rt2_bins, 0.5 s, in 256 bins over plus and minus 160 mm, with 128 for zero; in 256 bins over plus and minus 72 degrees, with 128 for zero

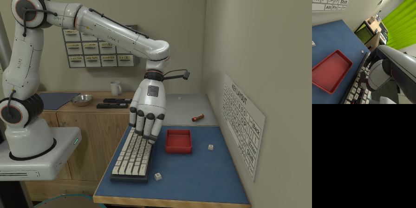R 553 -105 52, -19 4 -98, -1 -100 -4, 8, tips 24 45 155, 25 88 157, 9 62 105, -14 57 94, -30 56 85. Base. Camera 594 -689 412, -3 93 -37, 100 2 -4

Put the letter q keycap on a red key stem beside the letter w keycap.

0 145 39 123 125 142 146 239 128 128 128 128 128 128 128 128 128 128 128 128 128 128 128 128 128 128
